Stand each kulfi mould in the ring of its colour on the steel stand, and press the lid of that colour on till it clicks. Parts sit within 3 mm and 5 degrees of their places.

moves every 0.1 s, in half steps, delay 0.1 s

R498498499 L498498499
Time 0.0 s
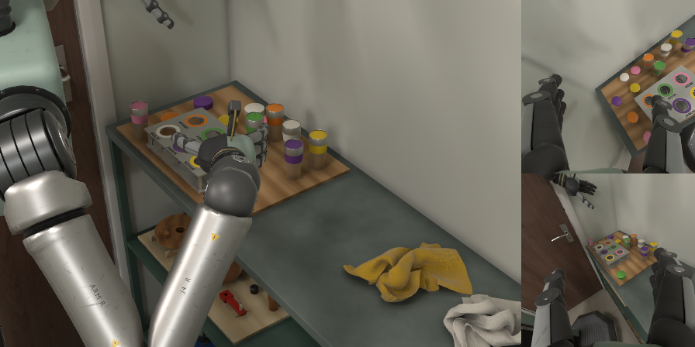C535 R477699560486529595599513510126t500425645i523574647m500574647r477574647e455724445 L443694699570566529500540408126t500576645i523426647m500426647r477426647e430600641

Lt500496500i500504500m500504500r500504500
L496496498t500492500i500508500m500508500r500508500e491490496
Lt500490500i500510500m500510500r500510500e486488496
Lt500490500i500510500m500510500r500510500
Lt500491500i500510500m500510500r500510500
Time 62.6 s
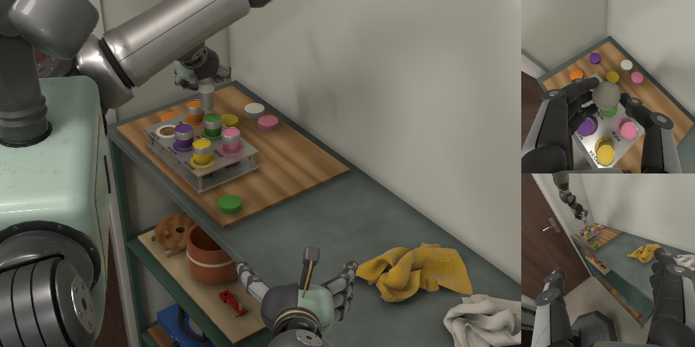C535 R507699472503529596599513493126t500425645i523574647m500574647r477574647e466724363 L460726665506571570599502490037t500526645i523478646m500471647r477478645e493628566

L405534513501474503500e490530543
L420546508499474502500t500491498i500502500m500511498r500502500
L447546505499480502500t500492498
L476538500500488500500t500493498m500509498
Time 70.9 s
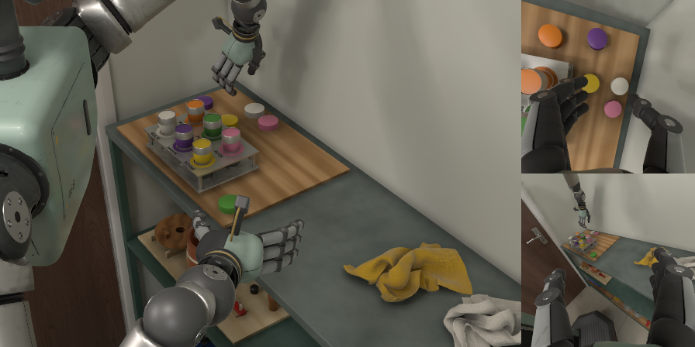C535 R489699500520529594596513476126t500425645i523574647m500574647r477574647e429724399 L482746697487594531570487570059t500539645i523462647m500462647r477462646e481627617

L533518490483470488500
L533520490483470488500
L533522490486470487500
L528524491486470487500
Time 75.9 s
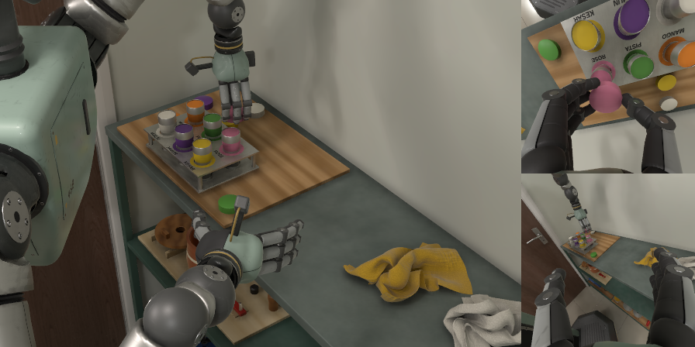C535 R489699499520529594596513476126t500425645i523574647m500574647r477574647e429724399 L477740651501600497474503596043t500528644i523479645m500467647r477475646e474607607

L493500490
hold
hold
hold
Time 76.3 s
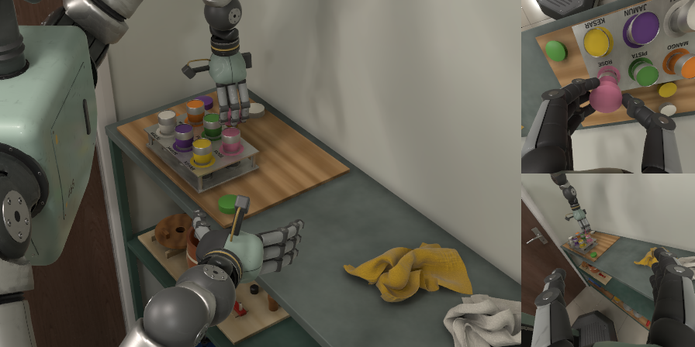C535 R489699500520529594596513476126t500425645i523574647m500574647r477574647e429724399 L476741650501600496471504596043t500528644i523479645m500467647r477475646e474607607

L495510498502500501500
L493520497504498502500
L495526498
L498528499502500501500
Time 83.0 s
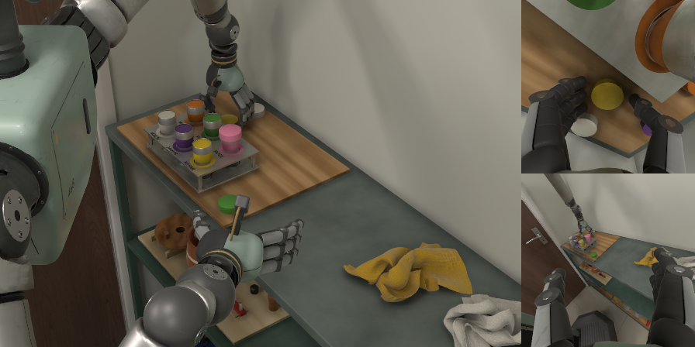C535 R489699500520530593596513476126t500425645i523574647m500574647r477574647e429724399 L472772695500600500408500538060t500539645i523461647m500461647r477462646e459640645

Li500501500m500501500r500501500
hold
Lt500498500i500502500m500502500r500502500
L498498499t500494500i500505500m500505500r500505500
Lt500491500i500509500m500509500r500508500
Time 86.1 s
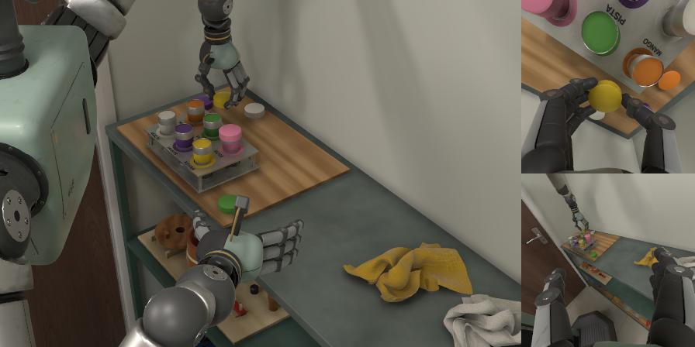C535 R489699499520529594596513476126t500425645i523574647m500574647r477574647e429724399 L469749682501600499409501542042t500526644i523476645m500466647r477476645e461619634

L477458404500508500500
L476466400498508499500e502446442
L476476400498508499500e498456449
L474484399498508499500
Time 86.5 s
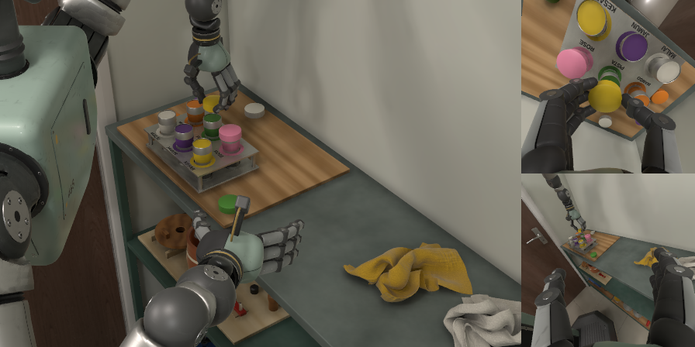C535 R489699499520529594596513476126t500425645i523574647m500574647r477574647e429724399 L465741662502600499412502547042t500526644i523476645m500466647r477476645e462606621

L476492402498508499500
L480498412498508499500
L484504436498506499500
L488508458498504499500t500474491i500513497m500527492
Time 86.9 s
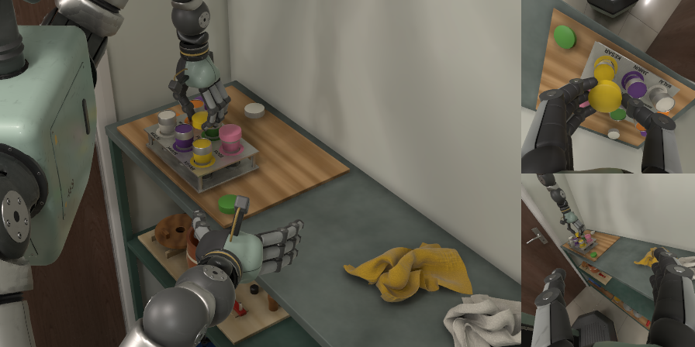C535 R489699499520529594596513476126t500425645i523574647m500574647r477574647e429724399 L461740641503600499415503553042t500526644i523476645m500466647r477476645e464599609

L494506480
L496502494498502499500
hold
hold
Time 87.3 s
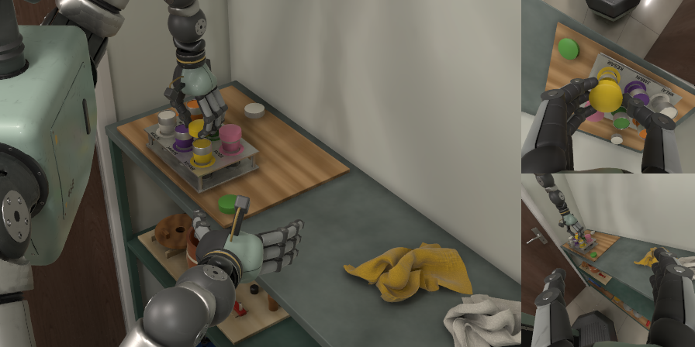C535 R489699499520529594596513476126t500425645i523574647m500574647r477574647e429724399 L460741638503600498416504554042t500528644i523477646m500467647r477477645e464599609

Lt500472489i500511497
hold
hold
L497500501
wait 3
L497510501
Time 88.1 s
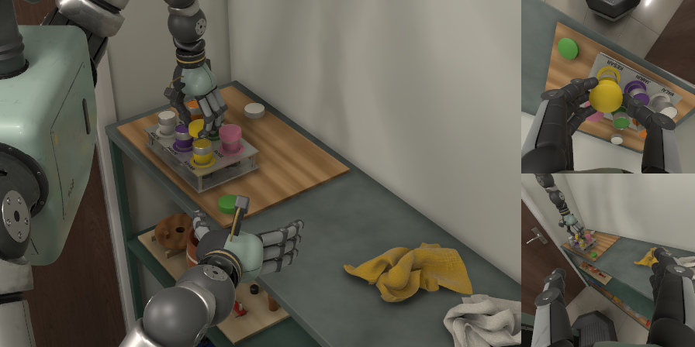C535 R489699499520529594596513476126t500425645i523574647m500574647r477574647e429724399 L460741639503600497416504554042t500528644i523477646m500467647r477477645e464599610

L499520502499500502500
L499528502497500501500
L499528502e505522524
L498522499e503516519
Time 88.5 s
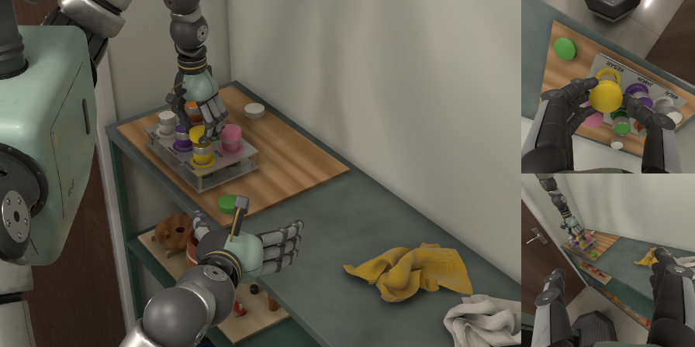C535 R489699499520529594596513476126t500425645i523574647m500574647r477574647e429724399 L460746639503600496416504554042t500528644i523477646m500467647r477477645e466604614

L496516498
L496512498
L498510499
L498506499
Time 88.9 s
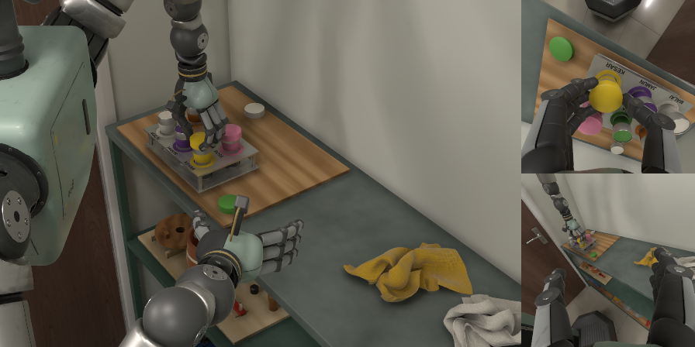C535 R489699499520529594596513476126t500425645i523574647m500574647r477574647e429724399 L460749639503600496416504554042t500528644i523477646m500467647r477477645e466606616

hold
hold
hold
L498500499
L498506499
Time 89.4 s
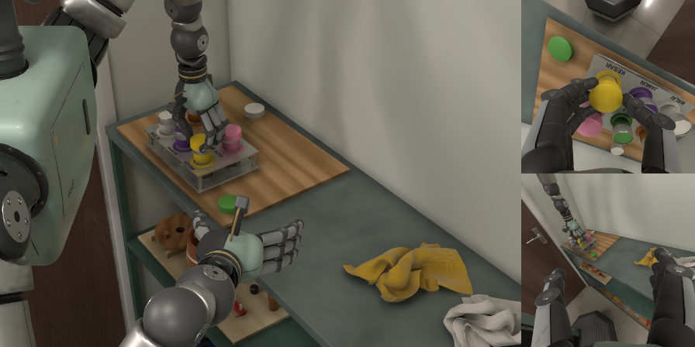C535 R489699499520529594596513476126t500425645i523574647m500574647r477574647e429724399 L460750639503600496416504554042t500528644i523477646m500467647r477477645e467607617

L498510499
L498510499
L498512499
L498516499
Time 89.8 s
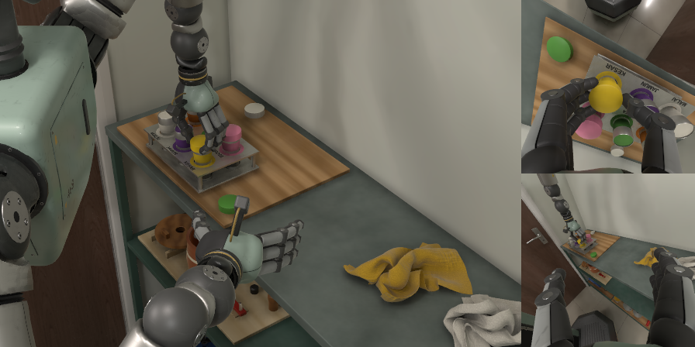C535 R489699499520529594596513476126t500425645i523574647m500574647r477574647e429724399 L460751639503600497416504554042t500527644i523477646m500467647r477477645e467608618

L498520499
L497522501t500471488m500521495
L499500502
hold
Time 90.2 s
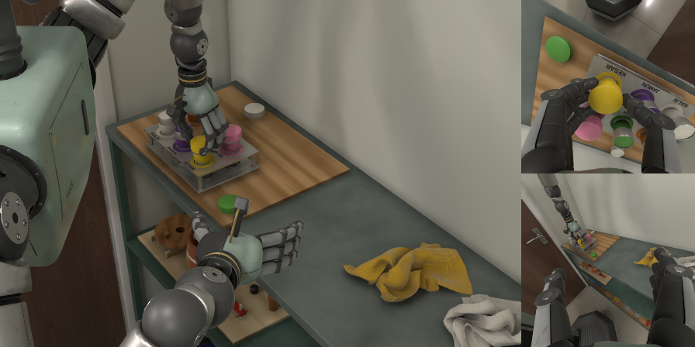C535 R489699499520529594596513476126t500425645i523574647m500574647r477574647e429724399 L460752639503600497416505554042t500527644i523477645m500467646r477477645e468609618

hold
hold
hold
hold
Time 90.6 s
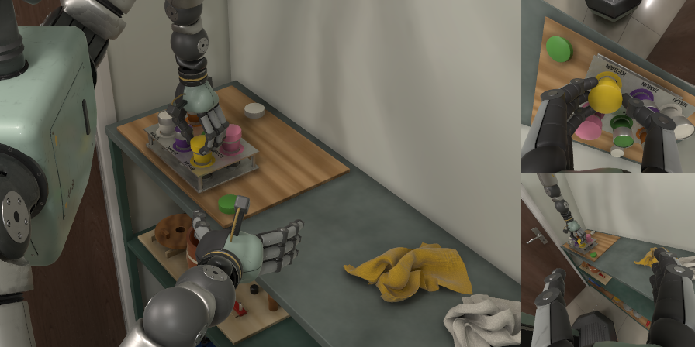C535 R489699499520529594596513476126t500425645i523574647m500574647r477574647e429724399 L460752639503600496416504554042t500527644i523477646m500467647r477477645e467608618

L498500499t500483494i500507498m500514498r500507498
Lt500497499i500501500m500502500r500501500
L498498499t500501500i500499500m500499500r500499500
L498496499
Lt500500499i500499500m500499500r500499500
L498496499t500500499i500499500r500499500
Lt500503500i500496500m500496500r500496500
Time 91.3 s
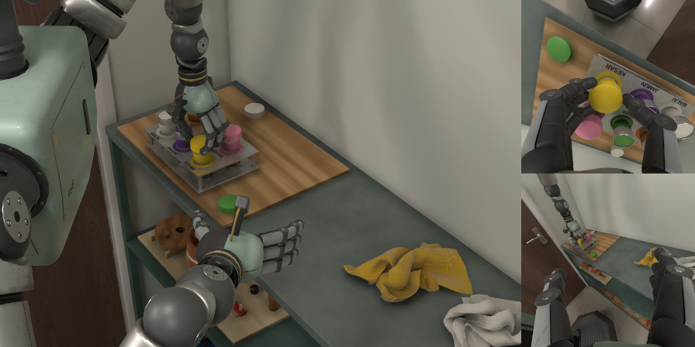C535 R489699499520529594596513476126t500425645i523574647m500574647r477574647e429724399 L460751639503600496416504554047t500529644i523475646m500465647r477475645e467608617

L498496499t500509501i500488501m500492500r500488501
Lt500510501i500487500m500494500r500488501
Lt500506501i500492500m500498500r500492501
L498496499i500498500m500501500r500498500
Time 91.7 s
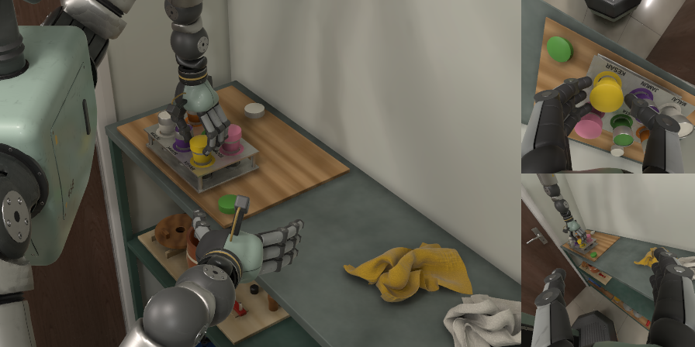C535 R489699499520529594596513476126t500425645i523574647m500574647r477574647e429724399 L460751639503600496416504554061t500537644i523464646m500458647r477465646e467607617

L498480504500502500500t500504500i500497500m500498500r500497500
L502460510500504500500t500504500r500497500
L510444531502510501500m500499500r500497500
L520442553502514501500m500501500
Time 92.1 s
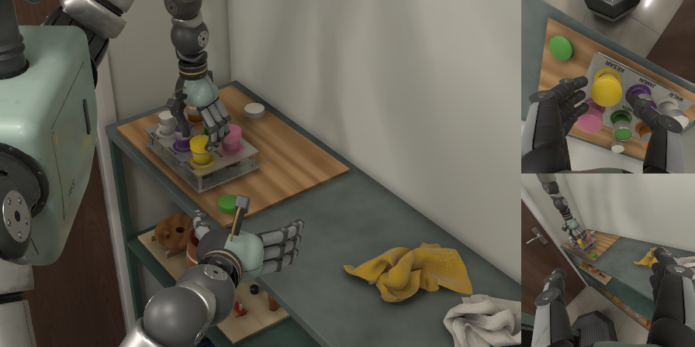C535 R489699500520529594596513476126t500425645i523574647m500574647r477574647e429724399 L461745641503600496417504556065t500540645i523461646m500457647r477461647e465602612

L529462574502518501500m500502500
L534484591502520501500m500503499e497516527
L537504599500518500500
L538516598500518500500m500501500
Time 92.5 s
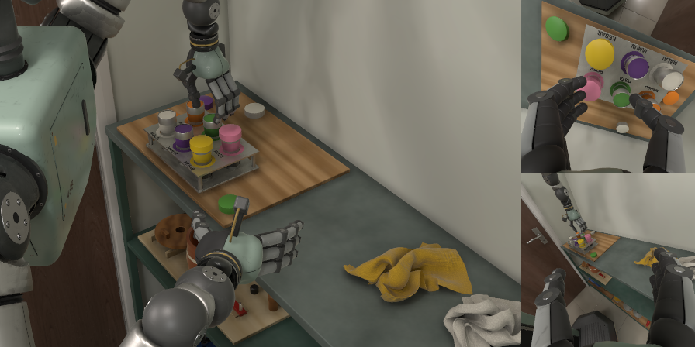C535 R489699499520529594596513476126t500425645i523574647m500574647r477574647e429724399 L466739655501600498425503566065t500541645i523461646m500459647r477461647e464602614

L536524592502518501500
L535530590503516499500
L535534590503516499500
L535536590503516499500
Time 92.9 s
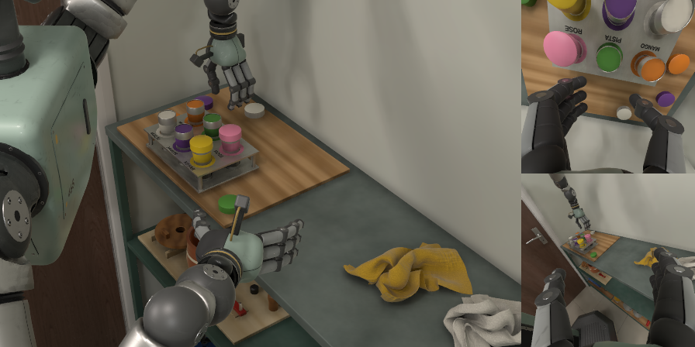C535 R489699499520529594596513476126t500425645i523574647m500574647r477574647e429724399 L475745678500600497435502576064t500541645i523461646m500460647r477461647e466617628

L536540588503516499500
L533542584503518499500
L532544582503518499500
L528542571503516499500
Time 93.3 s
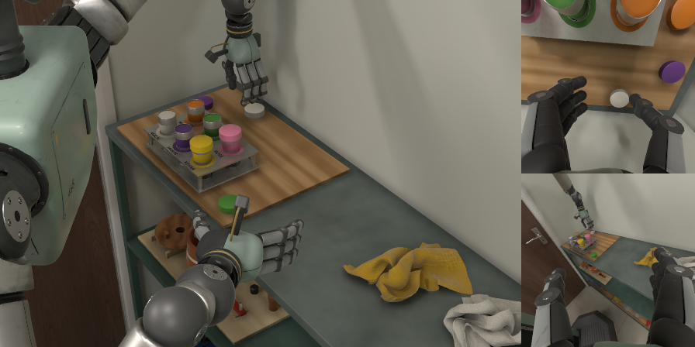C535 R489699500520530593596513476126t500425645i523574647m500574647r477574647e429724399 L482753695500600498444502583064t500541645i523461646m500460647r477461647e465631637

L519534552504514500500
L510522531503512497500
L506508511
hold
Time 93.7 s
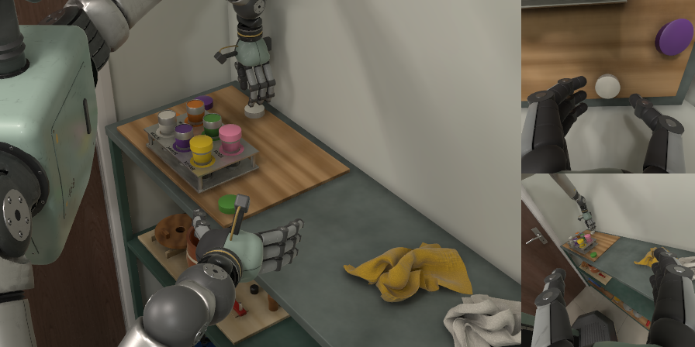C535 R489699500520530593596513476126t500425645i523574647m500574647r477574647e429724399 L487761708500600499453501588064t500541645i523461646m500460647r477461647e462645644

L499496497
L498498499502500501500
L498498499
L499500497
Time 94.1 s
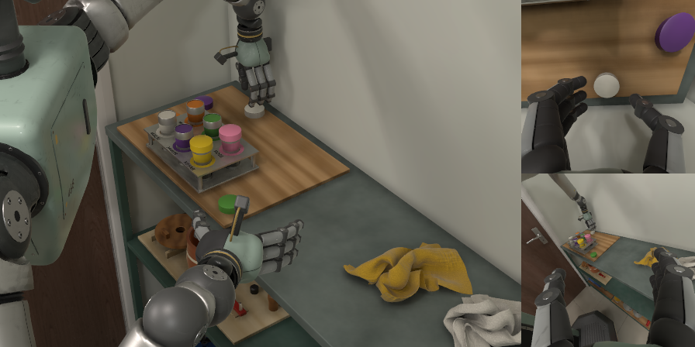C535 R489699499520529594596513476126t500425645i523574647m500574647r477574647e429724399 L487761708500600500454500589064t500541645i523461646m500460647r477461647e462646644

L499510497
L502524496
L499534497
L496540498t500498500i500502500m500502500r500502500
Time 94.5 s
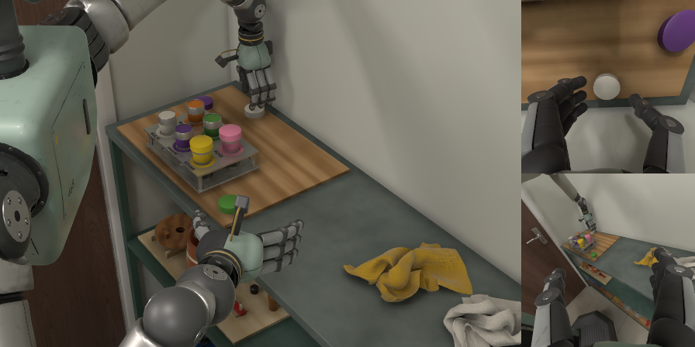C535 R489699499520529594596513476126t500425645i523574647m500574647r477574647e429724399 L488765708500600500454500589064t500541645i523461646m500460647r477461647e463650645

L498532499i500501500m500501500r500501500
L498522499t500493500i500504500m500504500r500504500
L499510497t500499500i500501500m500501500r500501500
Lm500501500
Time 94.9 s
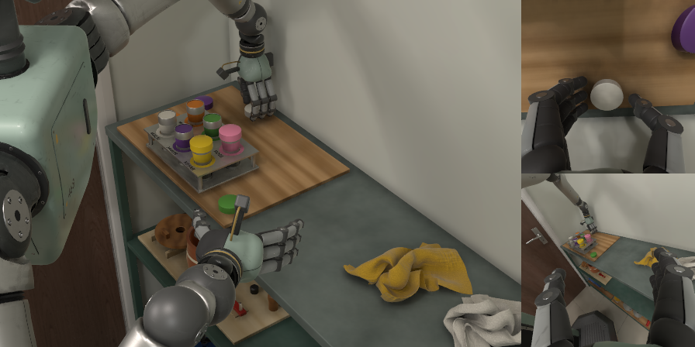C535 R489699500520530593596513476126t500425645i523574647m500574647r477574647e429724399 L487772708500600500454500589059t500538645i523463646m500462647r477463647e462655646

L497496497
Lt500498500i500502500m500502500r500502500
Lt500494500i500505500m500505500r500505500
Lt500491500i500509500m500509500r500509500
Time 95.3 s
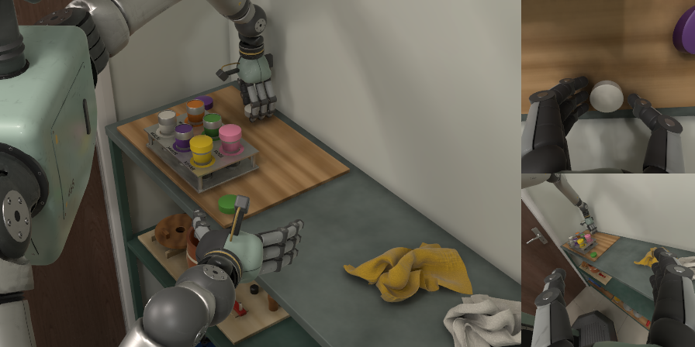C535 R489699500520530594596513476126t500425645i523574647m500574647r477574647e429724399 L487772708500600500454500589057t500538645i523463646m500463647r477463647e462655646

Lt500489500i500511500m500511500r500511500
Lt500489500i500511500m500511500r500511500
Lt500493498i500502499m500504499r500502499
Lt500482494i500504498m500510497r500505498
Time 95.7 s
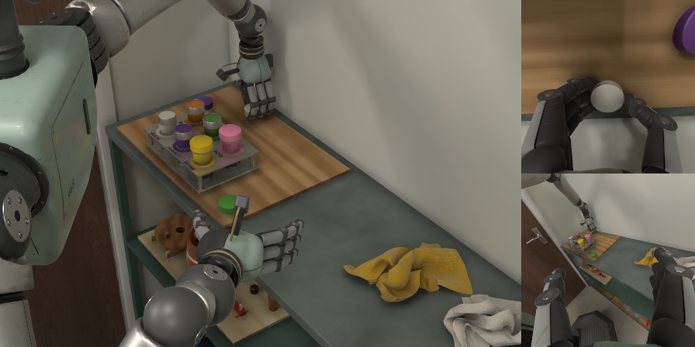C535 R489699500520529594596513476126t500425645i523574647m500574647r477574647e429724399 L487772708500600500454500589045t500531645i523474646m500469647r477474647e462655646

Lt500472489i500509497m500517495r500509497
Lm500520494r500511496
Lt500473489i500512497m500526493r500515496
hold
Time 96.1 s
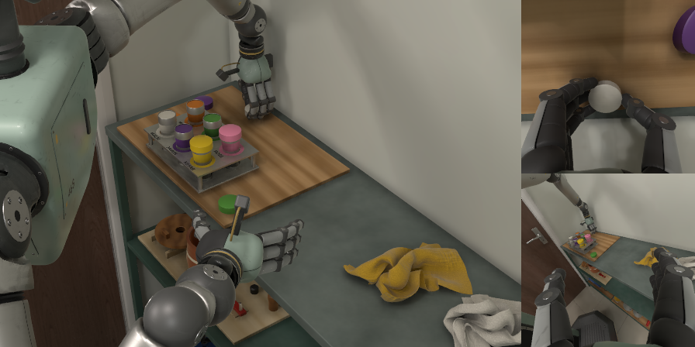C535 R489699500520529594596513476126t500425645i523574647m500574647r477574647e429724399 L487772708500600500454500589043t500527644i523477645m500466647r477475645e462655646

hold
hold
hold
L499496497e509508495
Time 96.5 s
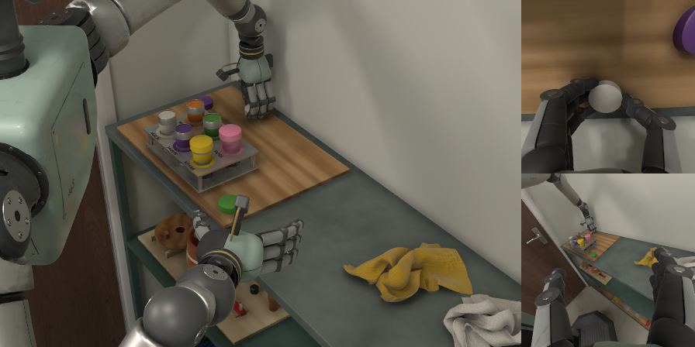C535 R489699500520529594596513476126t500425645i523574647m500574647r477574647e429724399 L487772708500600500454500589042t500527644i523477645m500467647r477476646e462655646

Le509508495
hold
hold
L495476496
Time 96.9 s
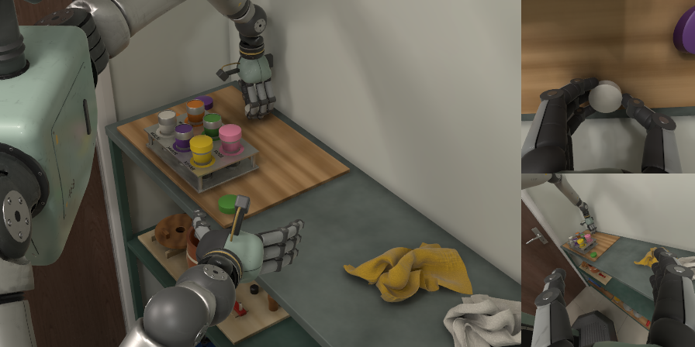C535 R489699500520529594596513476126t500425645i523574647m500574647r477574647e429724399 L488772708500600500454500589042t500527644i523477645m500467647r477476646e463656645

L491454492e512464488
L478434480
L460424467
L445422456
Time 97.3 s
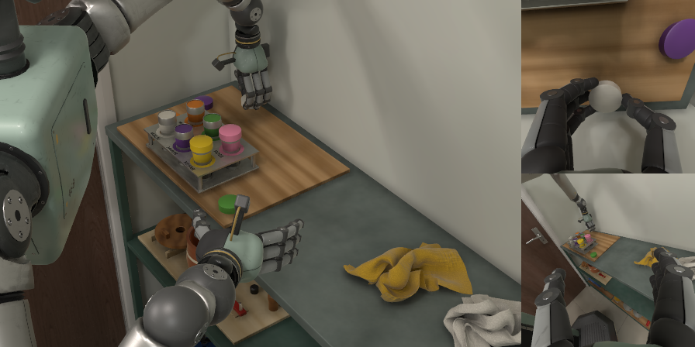C535 R489699500520529594596513476126t500425645i523574647m500574647r477574647e429724399 L483760704500600500454500589042t500527644i523477645m500467647r477476646e466643641

L431430448498500499500
L425442443
L421448441
L420456439497500501500
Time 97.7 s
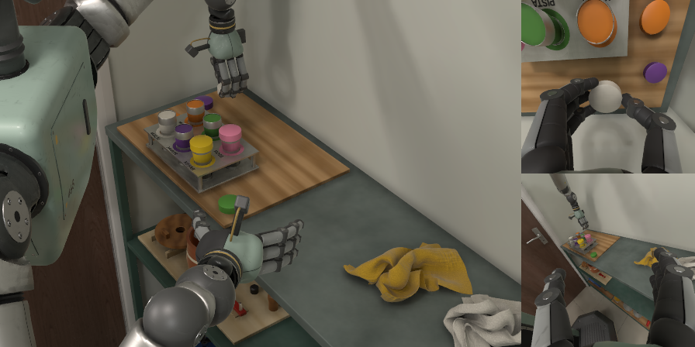C535 R489699500520529594596513476126t500425645i523574647m500574647r477574647e429724399 L470748694501600500454501589042t500527644i523478645m500467647r477476646e468630634

L421460437
L417466435
L416472437497502501500
L416482437
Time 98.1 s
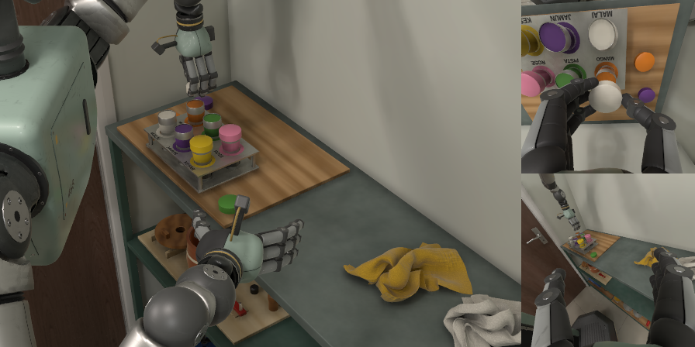C535 R489699499520529594596513476126t500425645i523574647m500574647r477574647e429724399 L451740679501600499454502589042t500527644i523478645m500467647r477476646e469618625

L423490442498500499500
L442504457
L464514473497500501500
L483514488497500501500
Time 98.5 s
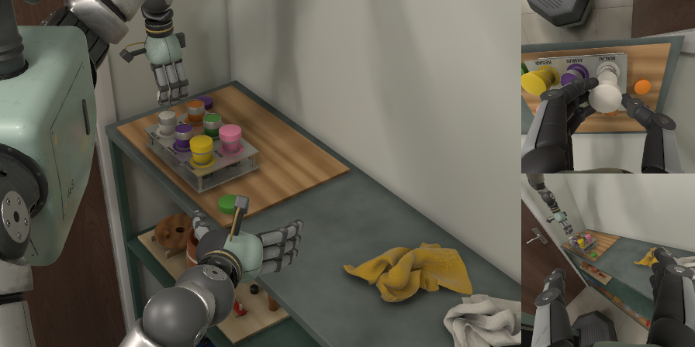C535 R489699499520529594596513476126t500425645i523574647m500574647r477574647e429724399 L439740669502600498454503589042t500527644i523478645m500467647r477476646e469617625

hold
hold
hold
L498508499
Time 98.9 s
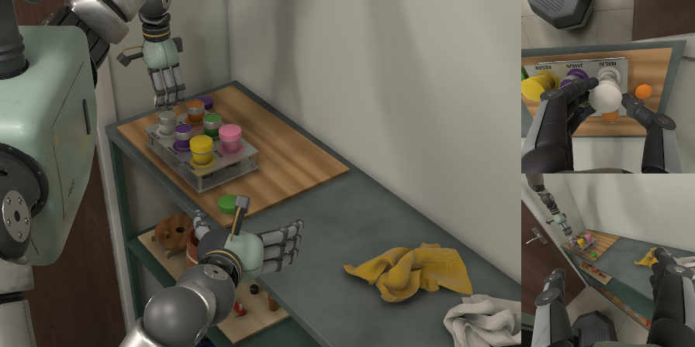C535 R489699500520529594596513476126t500425645i523574647m500574647r477574647e429724399 L438741669501600497454503589042t500527644i523478645m500467647r477476646e469618625

L499520502
L499526502499500502500
L497526501
L498522499
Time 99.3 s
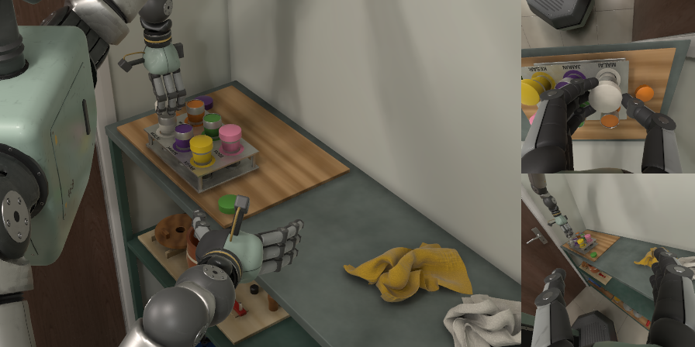C535 R489699500520529594596513476126t500425645i523574647m500574647r477574647e429724399 L438746670500600497454503589042t500527644i523478645m500467647r477476646e469621628

L498516499
L499512497
L499510497
hold
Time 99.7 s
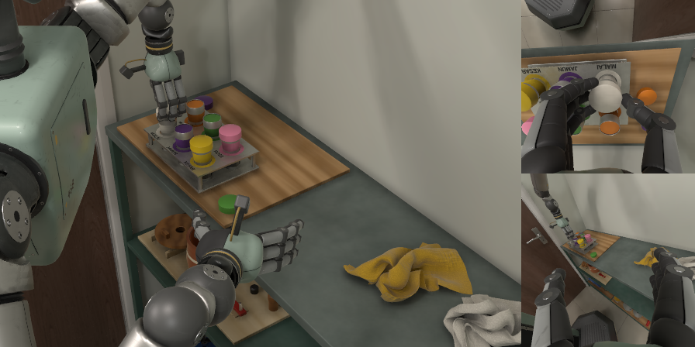C535 R489699500520529594596513476126t500425645i523574647m500574647r477574647e429724399 L439749670500600497454503589042t500527644i523478645m500467647r477476646e469623629

L496500498
hold
hold
L498500499
L498506499
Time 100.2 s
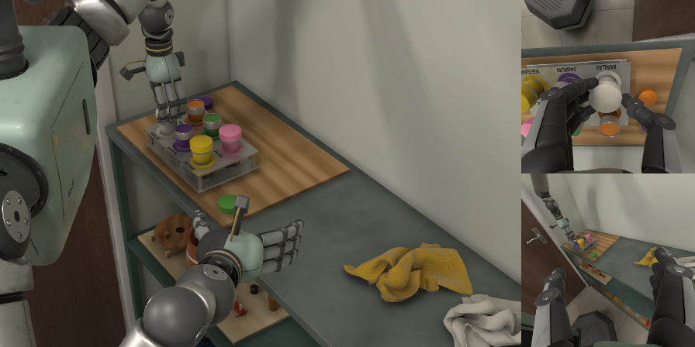C535 R489699500520529594596513476126t500425645i523574647m500574647r477574647e429724399 L439750670500600497454503589042t500527644i523478645m500467647r477476646e469624630

L499510497
L499510497
L499512497499500497500
L499516497
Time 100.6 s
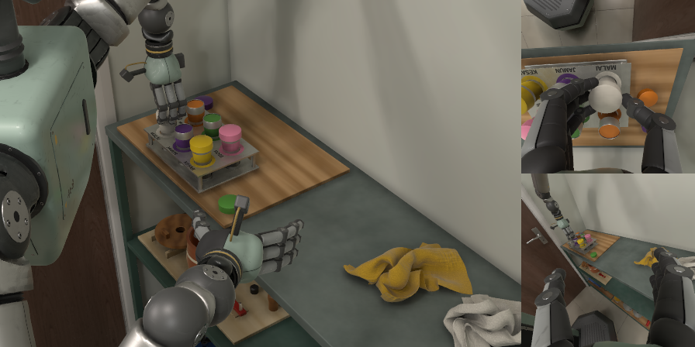C535 R489699499520529594596513476126t500425645i523574647m500574647r477574647e429724399 L439751670500600497454503589042t500527644i523478645m500467647r477476646e469624631

L498520499
L498522499t500472489m500522495r500513497
L500498500
hold
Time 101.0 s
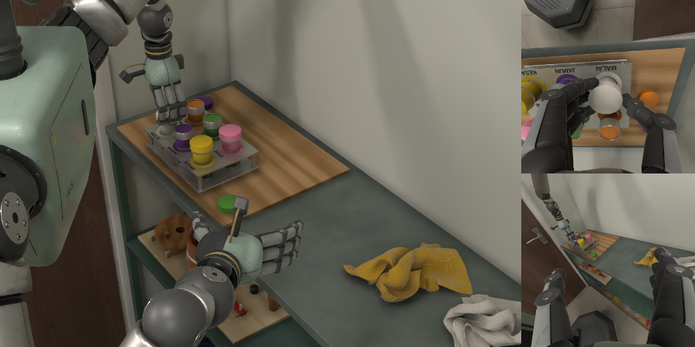C535 R489699499520529594596513476126t500425645i523574647m500574647r477574647e429724399 L438752669501600497454504589042t500527643i523478645m500467646r477476645e468625631

hold
hold
hold
hold
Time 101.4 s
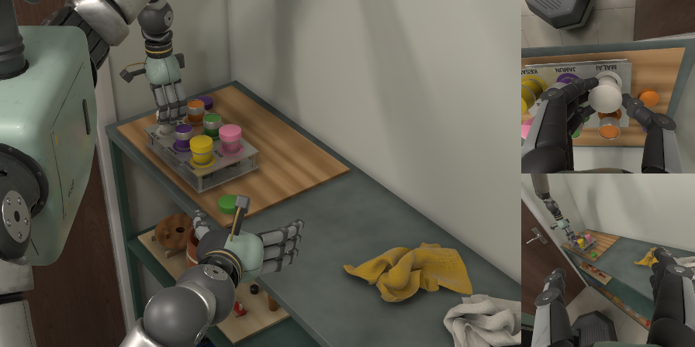C535 R489699499520529594596513476126t500425645i523574647m500574647r477574647e429724399 L439751670501600496454504589042t500527643i523478645m500467647r477476646e468624631

L498500499t500485496i500505499m500512498r500507498
Lt500499500i500501500m500501500r500501500
L499498497t500501500i500499500m500499500r500499500
L499496497
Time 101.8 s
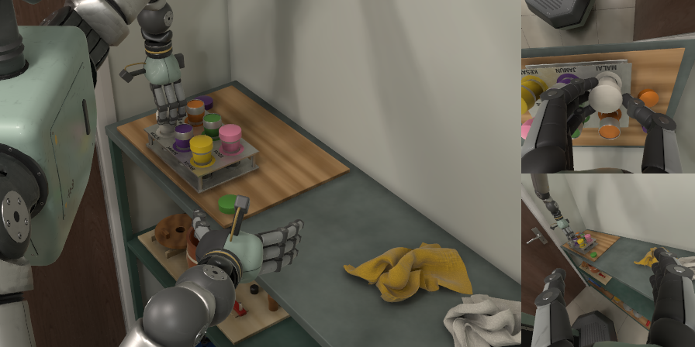C535 R489699499520529594596513476126t500425645i523574647m500574647r477574647e429724399 L439751670501600496454504589045t500528644i523477645m500466647r477475646e468624631

Lt500500499i500499500m500499500r500499500
L498496499i500499500m500499500r500499500
Lt500504500i500494500m500495500r500494500
Lt500509501i500487501m500494500r500488500
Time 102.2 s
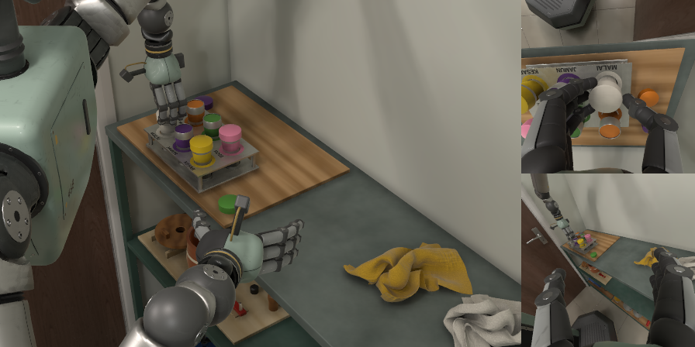C535 R489699500520529594596513476126t500425645i523574647m500574647r477574647e429724399 L439751669501600496454504589049t500530643i523475645m500463647r477473646e469624630

Lt500509501i500487501r500489500
Lt500506501i500492501m500499500r500494500
Li500498500
L498494499t500503500i500498500m500500499r500498500
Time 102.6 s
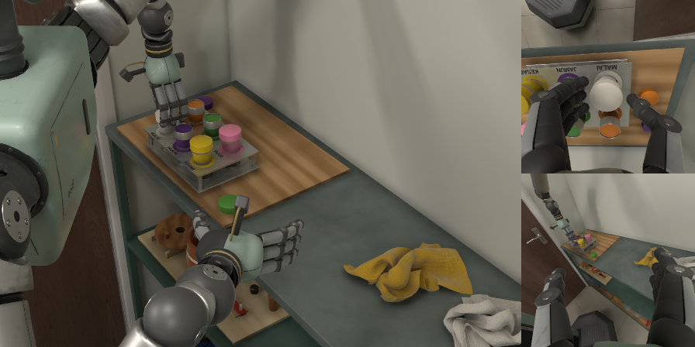C535 R489699500520529594596513476126t500425645i523574647m500574647r477574647e429724399 L439751669501600496454504589061t500538645i523463647m500460647r477463646e469624630

L498480504500494500500t500504500i500497500m500499499r500497500
L502464510502488501500m500499500
L509454530502478501500m500501500
L516454548502470501500m500501500
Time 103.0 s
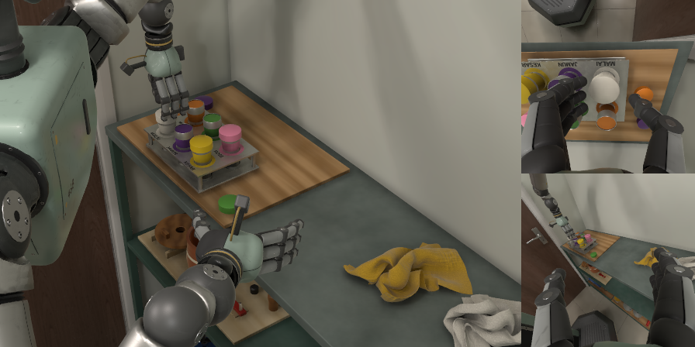C535 R489699500520529594596513476126t500425645i523574647m500574647r477574647e429724399 L439746671501600497449503586064t500541645i523461647m500459646r477461646e468622629

L520468563500466500500
L524484574500464500500
L526496579502464501500
L527506582502464501500
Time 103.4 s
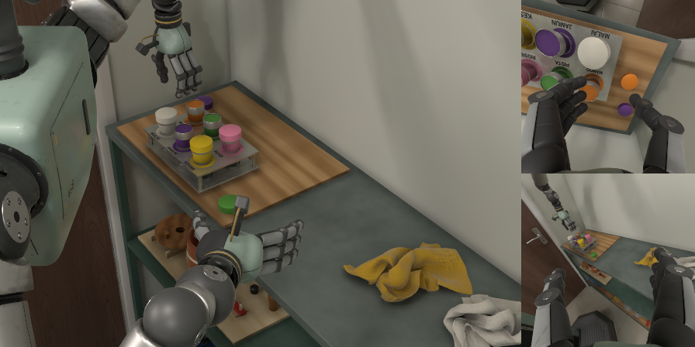C535 R489699499520529594596513476126t500425645i523574647m500574647r477574647e429724399 L444740686501600498428503570064t500541645i523461647m500460646r477461646e464619631

L528516580502464501500
L525524581502462501500
L524532579502464501500
L525542572504466500500
